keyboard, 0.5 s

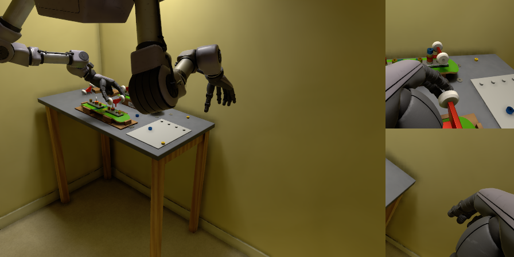R 113 342 949, 0 100 0, 57 0 82, 96, tips 15 -12 123, 26 105 124, 5 106 125, -16 106 122, -40 102 103. L -347 442 1225, 52 75 -42, -58 -5 -81, 80, tips 14 -2 124, 25 -96 126, 5 -97 125, -12 -43 56, -28 -40 51. Base. Camera 1348, 4 43 90, 100 -8 0

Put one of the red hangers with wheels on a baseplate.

L> f7 w1 x15
